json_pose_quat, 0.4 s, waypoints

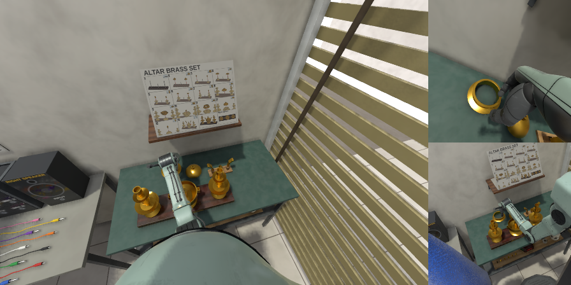R 710 133 116, 1 10 -99, 99 -16 -1, 24, tips 19 27 149, 19 86 150, 8 52 89, -14 48 80. Base. Head -12 46. Camera 109 -17 936, 67 -15 -72, -21 -98 0
{"arm": {"position": [0.710, 0.133, 0.116], "rotation": [0.038, -0.759, -0.649, -0.035], "gripper": 0.024, "thumb": [0.019, 0.027, 0.149], "index": [0.019, 0.086, 0.150], "middle": [0.008, 0.052, 0.089], "ring": [-0.014, 0.048, 0.080]}, "base": [0.000, 0.000, 0.000], "head": [-0.215, 0.810]}

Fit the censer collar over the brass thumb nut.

{"arm": {"position": [0.772, 0.160, 0.093], "rotation": [0.001, -0.801, -0.599, -0.002], "middle": [0.008, 0.052, 0.090]}}
